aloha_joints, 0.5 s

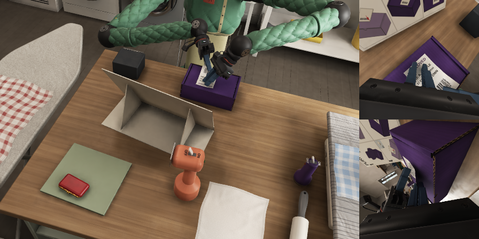R joints 67 36 -61 126 -152 75 161, 765 1 96, 83 37 -41, -47 8 -88, 0. L joints 111 34 -107 98 -70 48 -6, 850 -3 93, 25 -52 -82, -90 -43 0, 13. Torso joints 506. Base. Camera 1940 -70 1060, -66 -2 -75, -13 99 9
[1.942, 0.600, -1.860, 1.709, -1.226, 0.844, -0.100, 0.12, 1.176, 0.623, -1.061, 2.202, -2.654, 1.309, 2.808, 0.00, 0.506, 0.000, 0.000, 0.000]

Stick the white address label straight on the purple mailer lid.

[1.938, 0.597, -1.861, 1.707, -1.225, 0.844, -0.102, 0.12, 1.179, 0.621, -1.059, 2.197, -2.649, 1.310, 2.805, 0.13, 0.506, 0.000, 0.000, 0.000]
